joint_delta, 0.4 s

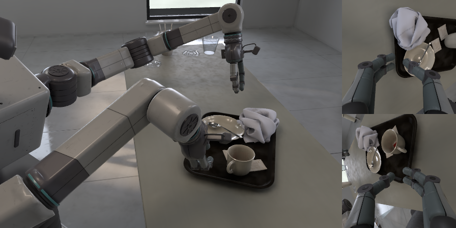R joints 118 -8 -67 70 92 -74 145, 662 292 114, -2 62 -78, 37 -72 -58, 16, tips 0 -17 146, 12 16 146, -12 16 146. L joints 106 90 -52 70 -85 102 -93, 582 657 120, 30 -17 -94, 20 -95 23, 16, tips 0 17 146, 12 -16 146, -12 -16 146. Torso joints 38. Camera 924 -251 592, -47 71 -53, 82 57 2

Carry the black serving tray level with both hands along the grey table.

R488474498432539501475501t500500500i500499501m500499501 L527452442409511529483501t500500500i500500500m500500500
